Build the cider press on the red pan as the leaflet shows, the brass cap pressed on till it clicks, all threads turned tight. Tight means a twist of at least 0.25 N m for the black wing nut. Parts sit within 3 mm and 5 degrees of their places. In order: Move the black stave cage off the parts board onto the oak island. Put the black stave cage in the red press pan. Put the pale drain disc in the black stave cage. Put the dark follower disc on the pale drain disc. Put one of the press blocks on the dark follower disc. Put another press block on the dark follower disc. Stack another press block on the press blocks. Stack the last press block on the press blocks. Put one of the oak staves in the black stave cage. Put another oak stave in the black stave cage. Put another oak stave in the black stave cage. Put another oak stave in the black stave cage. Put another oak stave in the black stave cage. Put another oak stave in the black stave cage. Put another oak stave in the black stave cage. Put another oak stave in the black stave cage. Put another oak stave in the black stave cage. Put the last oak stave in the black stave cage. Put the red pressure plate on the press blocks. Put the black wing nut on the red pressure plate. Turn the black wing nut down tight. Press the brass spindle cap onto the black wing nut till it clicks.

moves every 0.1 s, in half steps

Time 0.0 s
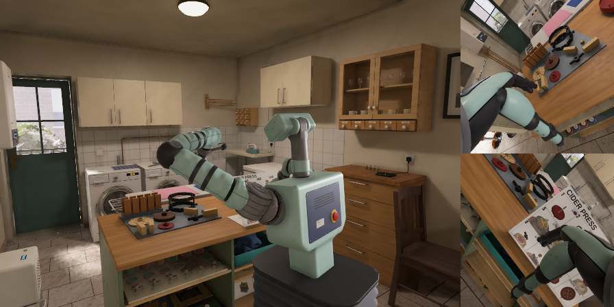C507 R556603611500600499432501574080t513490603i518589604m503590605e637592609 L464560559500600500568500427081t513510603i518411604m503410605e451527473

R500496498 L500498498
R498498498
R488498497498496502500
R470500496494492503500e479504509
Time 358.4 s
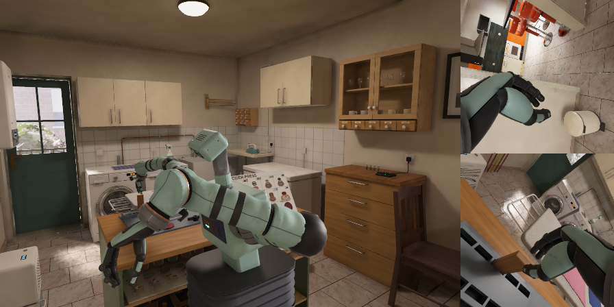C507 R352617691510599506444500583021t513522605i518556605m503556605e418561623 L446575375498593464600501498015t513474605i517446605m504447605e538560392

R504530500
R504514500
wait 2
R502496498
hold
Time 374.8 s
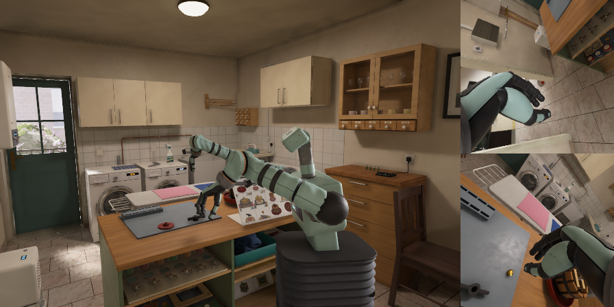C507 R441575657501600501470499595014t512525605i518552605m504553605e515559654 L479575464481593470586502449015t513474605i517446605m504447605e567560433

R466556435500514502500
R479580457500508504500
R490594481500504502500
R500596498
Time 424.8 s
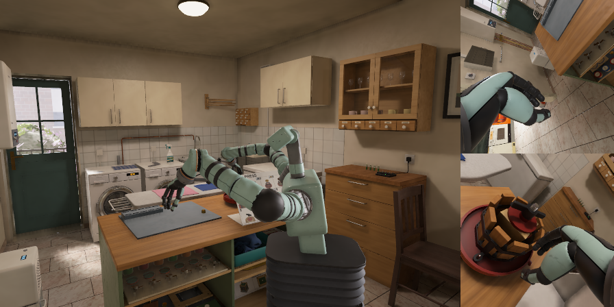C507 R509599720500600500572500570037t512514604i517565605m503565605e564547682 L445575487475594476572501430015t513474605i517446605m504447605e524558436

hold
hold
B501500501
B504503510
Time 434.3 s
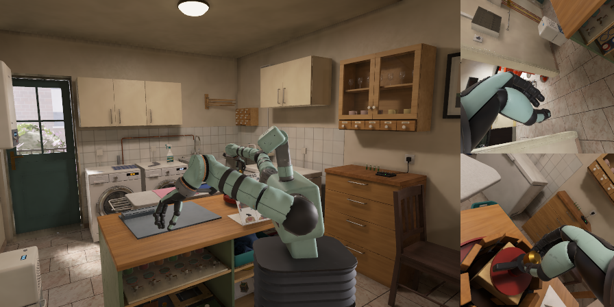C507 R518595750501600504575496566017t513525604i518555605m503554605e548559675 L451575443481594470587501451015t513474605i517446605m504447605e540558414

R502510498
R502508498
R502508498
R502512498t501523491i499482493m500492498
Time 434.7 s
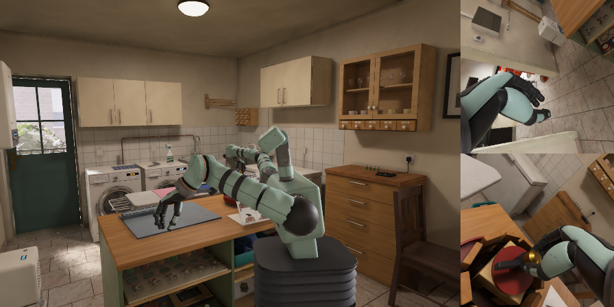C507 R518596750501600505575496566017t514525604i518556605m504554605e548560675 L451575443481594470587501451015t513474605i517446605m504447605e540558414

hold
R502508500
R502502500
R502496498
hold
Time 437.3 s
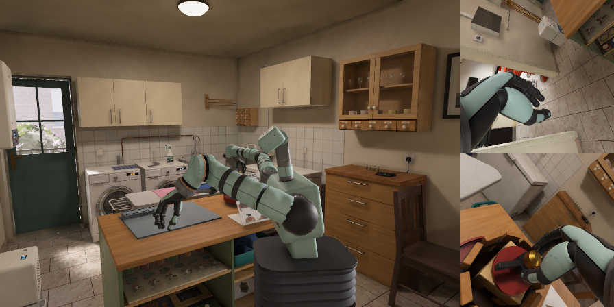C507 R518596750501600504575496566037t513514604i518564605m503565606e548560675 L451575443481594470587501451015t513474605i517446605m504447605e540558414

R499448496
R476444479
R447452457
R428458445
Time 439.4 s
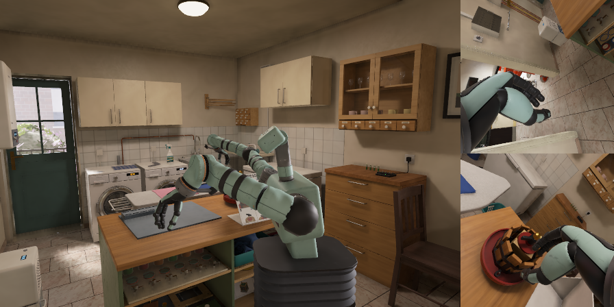C507 R487576728501600505575496566037t513514604i518564605m503565606e529553670 L451575443481594470587501451015t513474605i517446605m504447605e540558414

hold
hold
hold
hold
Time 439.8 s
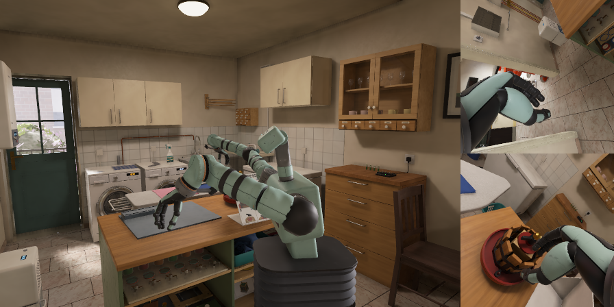C507 R487576728501600505575496566037t513514604i518564605m503565606e529553670 L451575443481594470587501451015t513474605i517446605m504447605e540558413

done
